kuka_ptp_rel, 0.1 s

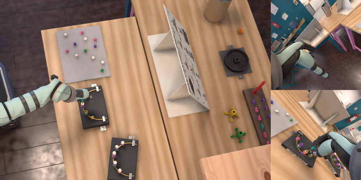R joints 54 112 -43 100 112 -58 38, 519 -500 120, 0 0 -100, 99 -13 0, 7, tips 12 30 104, 20 50 105, 5 50 105. L joints 109 75 -45 104 131 -128 98, 513 225 315, 0 0 -100, -100 0 0, 81, tips 13 10 103, 18 -89 104, 3 -90 105. Torso joints 161. Base. Camera 340 -1144 1874, 21 32 -92, 93 -34 9

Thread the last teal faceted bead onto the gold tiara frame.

R: PTP_REL {A1 -0.23, A2 -0.20, A3 -0.14, A4 0.05, A5 -0.46, A6 0.43, A7 0.08}
R: GRIP(0.0)
